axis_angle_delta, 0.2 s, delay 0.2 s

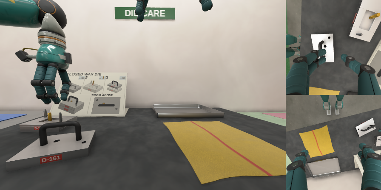R 440 -12 356, 0 0 -100, 0 100 0, 126, tips 0 -75 146, 12 74 147, -12 74 147. L 440 317 142, 0 0 -100, 93 36 0, 37, tips 0 28 145, 12 -26 147, -12 -27 147. Base. Camera 195 15 178, 98 16 -10, 16 -99 0

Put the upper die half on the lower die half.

left position: -3.1 -3.9 -2.1; rotation: 0.06 -0.03 1.00 4.6; gripper: 4.6; thumb: 0.0 0.4 -0.1; index: 0.0 -0.5 0.0; middle: 0.0 -0.4 0.0
